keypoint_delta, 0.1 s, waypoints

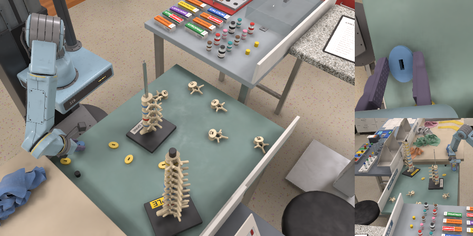R -329 949 614, 39 81 44, 75 0 -66, 32. Base. Camera 967, 2 78 62, 100 -2 0

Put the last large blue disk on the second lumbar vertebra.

R510461504526501477477501519 B500501500
